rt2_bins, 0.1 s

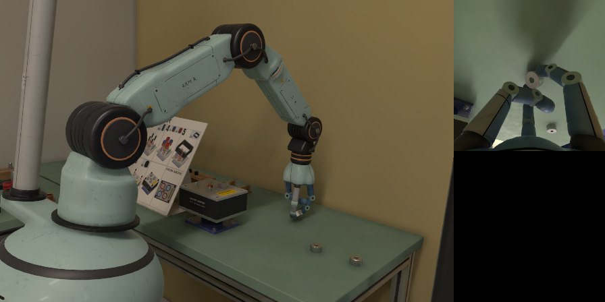R 574 -45 28, -1 4 -100, 1 -100 -4, 32, tips 0 28 102, 20 9 147, -20 9 147. Base. Camera -478 -728 472, 72 66 -22, 68 -73 5

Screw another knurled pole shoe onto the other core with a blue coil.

0 128 128 128 141 128 128 225 128 128 128 128 128 128 128 128 128 128 128 128
